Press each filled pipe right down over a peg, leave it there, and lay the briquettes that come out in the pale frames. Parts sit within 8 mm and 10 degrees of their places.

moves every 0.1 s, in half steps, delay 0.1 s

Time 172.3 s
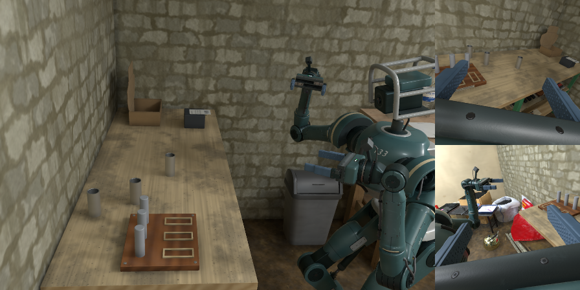C523 R594600628474506404403495525110e611670695 L575616504415506552552503585110e636687469

hold
R500494500 L500494500
R500480500e501480502 L500480500e500480500
R500464500e500464500 L500464500e500464500
R500452500e500452500 L500452500e499452498
R500452500e501452502 L500452500e498452499
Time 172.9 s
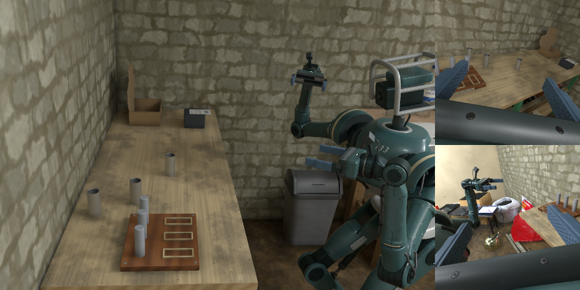C523 R594594628474506404403495525110e611666695 L575611504415506552552503585110e636682469

R500460500e499460498 L500458500e501458502
R500474500e498476494 L500474500e505474505
hold
hold
hold
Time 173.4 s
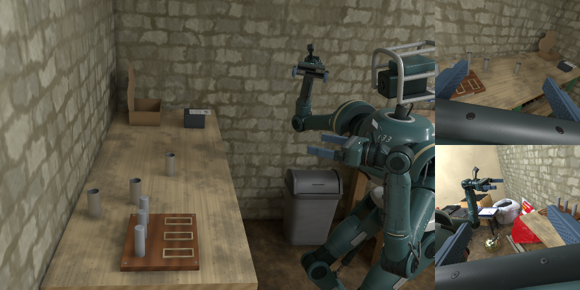C523 R594587628474506404403495525110e611657695 L575603504415506552552503585110e636674470

hold
hold
B501501500
B506504500
B514509499
B523515499
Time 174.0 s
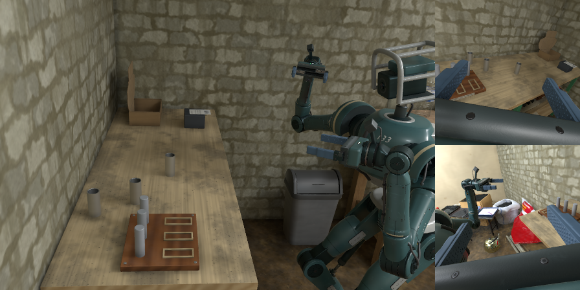C523 R593587627474506404403495525110e611657694 L574603503415506552552504585110e636674469

B530521499
B537525498
B543529498
B548532497
B551535497
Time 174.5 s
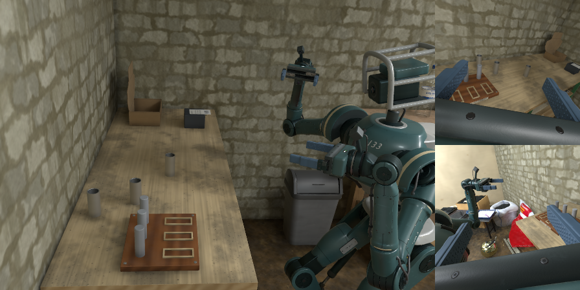C523 R578587611474506404404495526110e598657679 L559603486415506552553504585110e622674454

B553536497
B555537498
B555537498
B555537497
B552535497
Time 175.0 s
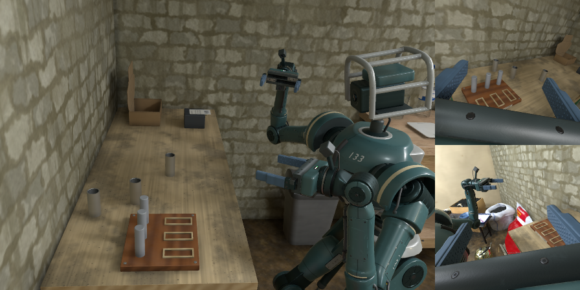C523 R556587585473507404404495527110e577657654 L535603461416507553554503584110e598674429

B549533498
B544530498
B539526498
B533522498
B526517499
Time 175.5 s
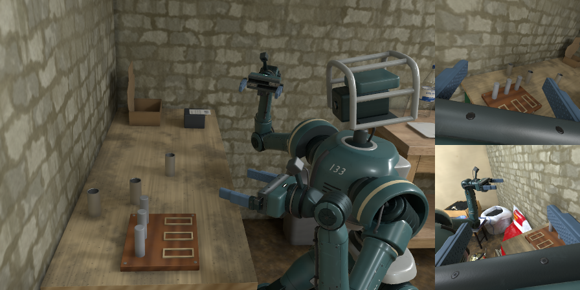C523 R537587565472507404404495528110e557657633 L515603441416506554554503584110e577674407

B518512499
B510507500
hold
hold
hold
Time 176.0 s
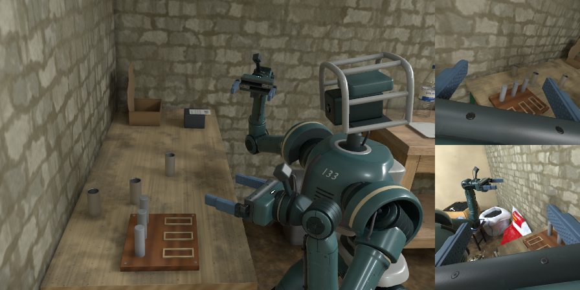C523 R532587559472507404404495528110e551657625 L510603435416506554555503584110e570674399

hold
hold
hold
R502498499499498502500
R505492495495494505500e504502501
R506486492492490508500e507502502
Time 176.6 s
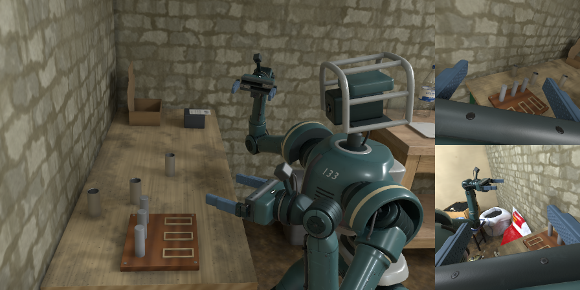C523 R532587559473505404404494527110e551658625 L510603435416506554554503584110e570674399

R510478491488488511500e509504504
R510472491483486513500e511506503
R511464493477484516500e513508503
R509456496470484518500e515510502
R503450503464486520500e519510503
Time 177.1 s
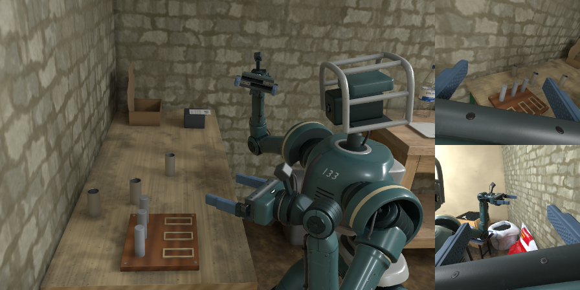C523 R534579557485488402403485517110e553659626 L510603435416506554554503584110e570674399

R495444512459490519500e520510505
R483440521455496516500e522508507
R469438533449504511500e524508506
R450442546446514508500e526508506
R430452557445524502500e531508506
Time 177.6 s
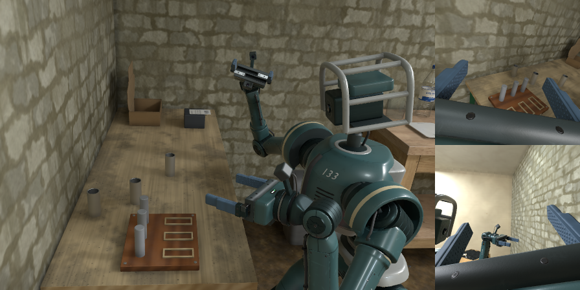C523 R530564562492449414405479522110e559661628 L510603435416506554554503584110e570674399

R408468565447534493500e531506506
R389486574452544482500e531504506
R372512581460552473500e533502508
R363540585468558465500e533500508
R359572584478562454500e531496508
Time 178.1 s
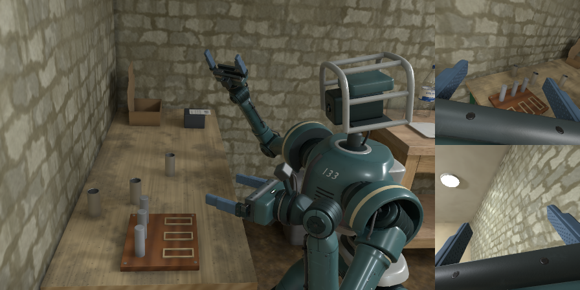C523 R502562581457424452420507560110e567662629 L510603435416506554554503584110e570674399

R364602581488562445500e531496508
R377628575498558438500e531494508
R393652567510552433500e531492508
R414668560517546429500e527490507
R439674551523538428500e527492507
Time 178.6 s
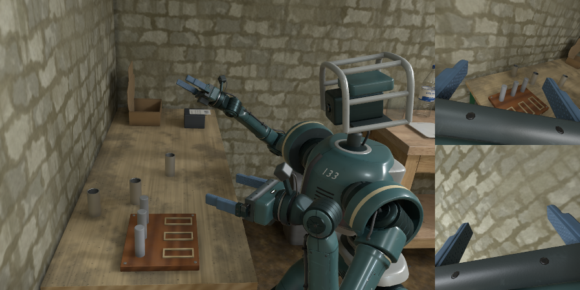C523 R470594601409459489473537589110e575661631 L510603435416506554554503584110e570674399

R461672541527528429500e522488507
R482666534527520431500e520486507
R501654527526514435500e518488506
R513638519524508442500e516490504
R521616515522504449500e512490505
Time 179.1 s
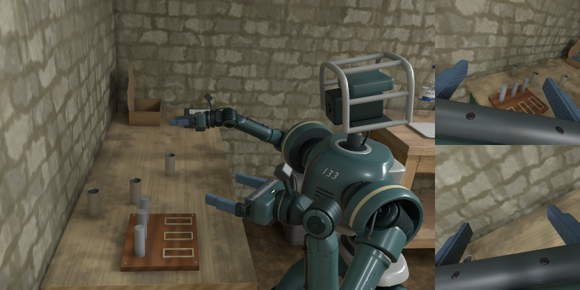C523 R465637611402519507511518598110e581658633 L510603435416506554554503584110e570674399

R524596512517500456500e509490504
R525574508514498465500e507492502
R520552505510498475500e505494503
R513530503506500484500
R504512501502500493500
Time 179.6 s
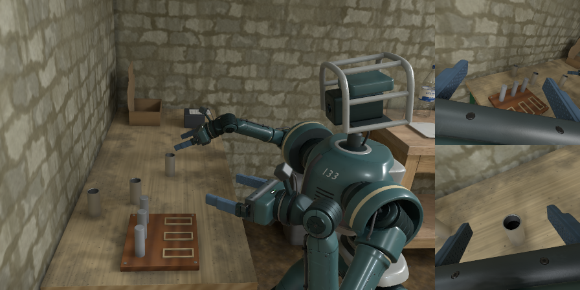C523 R471658613413549511513501599110e584657634 L510603435416506554554503584110e570674399

hold
hold
R492516502500500500460
R484534502500500500460
R474556505500500500460
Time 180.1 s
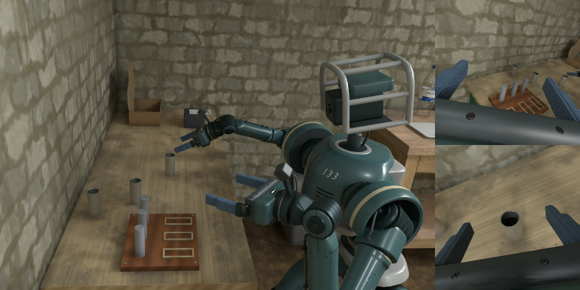C523 R470661613414550512514500599102e583656634 L510603435416506554554503584110e570674399

R466570505500500500460
R464570505
R466558505
R470542504
R474528503498500501500
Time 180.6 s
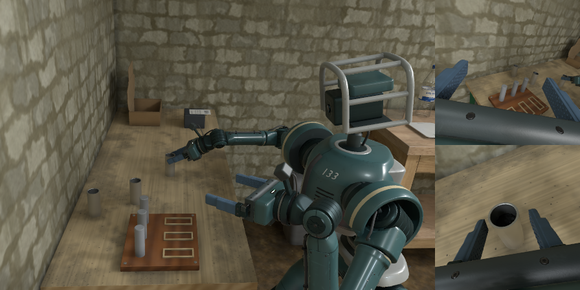C523 R461677615414550512514499599057e579655634 L510603435416506554554503584110e570674399

R484512502
R494504502
hold
R500500500500500500476
hold
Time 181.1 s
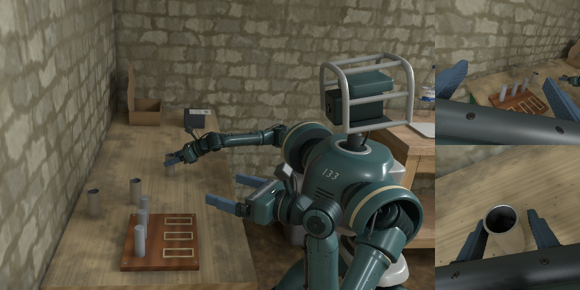C523 R459680615414550512514500599057e576653634 L510603435416506554554503584110e570674399

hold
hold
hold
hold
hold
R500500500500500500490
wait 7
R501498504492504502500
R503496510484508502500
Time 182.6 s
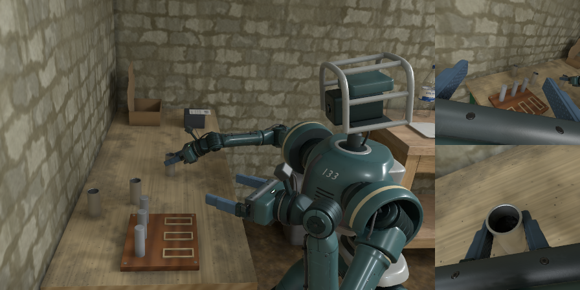C523 R459680615414550512514500599041e576653634 L510603435416506554554503584110e570674399

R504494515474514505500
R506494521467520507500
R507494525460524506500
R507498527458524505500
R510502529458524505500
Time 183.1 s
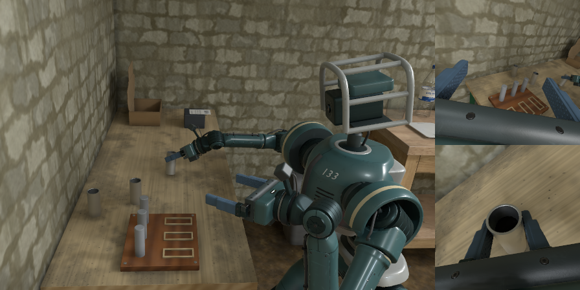C523 R460679619414549512527525593041e579659632 L510603435416506554554503584110e570674399

R511506528456524505500
R511508526456524505500
R512508524458524505500
R514510523458524505500e510542475
R514512521458524505500
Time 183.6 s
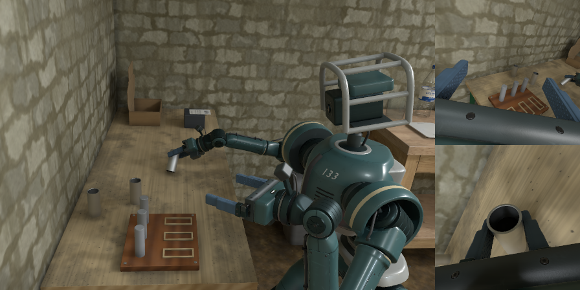C523 R463680626413549511543560568040e583669628 L510603435416506554554503584110e570674399

R515514519458524505500
R517516516456526505500
R518518514456524505500
R518516512457524503500
R513502509457524503500
